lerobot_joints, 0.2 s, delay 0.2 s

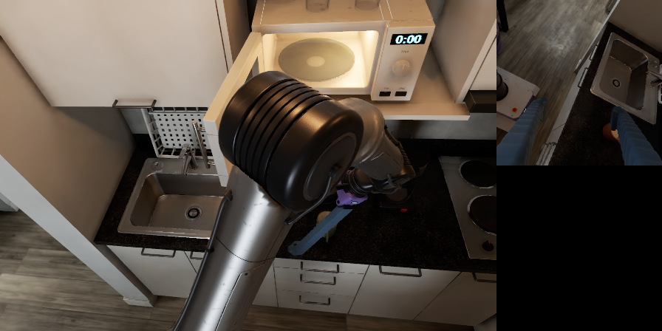R joints 41 27 115 33 59 8, 533 -184 345, 12 51 -85, 93 25 27, 140. Torso joints 383. Camera 5 -210 1273, 62 16 -77, 12 -99 -10
{"j1.pos": 40.9, "j2.pos": 27.2, "j3.pos": 114.8, "j4.pos": 32.7, "j5.pos": 58.7, "j6.pos": 7.9, "grip.pos": 74, "t1.pos": 382.8}

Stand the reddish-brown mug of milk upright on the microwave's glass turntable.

{"j1.pos": 44.7, "j2.pos": 31.4, "j3.pos": 121.4, "j4.pos": 48.9, "j5.pos": 52.5, "j6.pos": 4.0, "grip.pos": 74, "t1.pos": 382.8}
